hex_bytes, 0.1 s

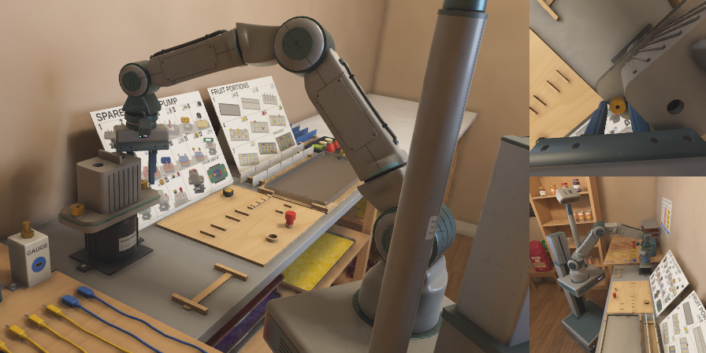R -239 412 1006, 1 100 0, -92 0 -39, 32. Base. Camera 563, 3 35 93, 100 -9 0

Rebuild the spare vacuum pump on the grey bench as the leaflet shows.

7FA8037FD800800800FFD800800800
